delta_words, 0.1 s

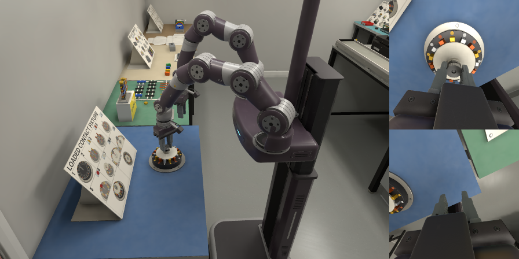R -66 756 1264, 1 100 0, 27 0 96, 33. L -131 791 1025, 0 100 1, 75 0 66, 30. Base. Camera 877, 0 56 83, 100 0 0

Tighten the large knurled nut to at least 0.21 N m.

R right 0 tipaway 0 L down 1 cw 28 close 30 B500500500
